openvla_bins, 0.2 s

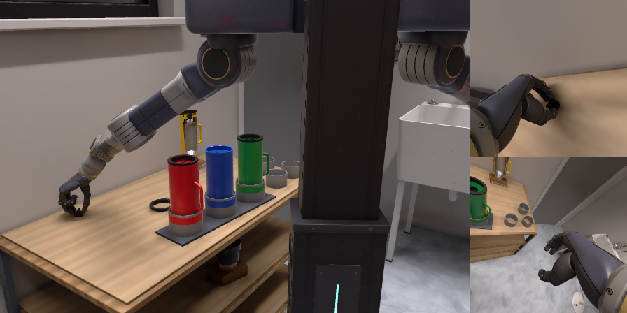R 401 -163 1296, 2 95 31, -22 -30 93, 43, tips 15 17 124, 24 76 125, 6 76 125, -10 40 66, -22 39 59. L -508 169 1368, 2 95 31, 100 -1 -4, 22, tips 15 -28 124, 24 -65 126, 6 -65 125, -10 -40 66, -22 -39 60. Base. Camera 615, -1 -95 -31

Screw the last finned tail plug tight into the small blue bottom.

128 128 128 128 128 128 116 128 128 128 128 128 128 128 128 128 128 128 128 128 128 128 128 128 128 128 128 128 33 128 128 128 128 130 128 128 129 128 128 128 128 128 128 128 128 128 128
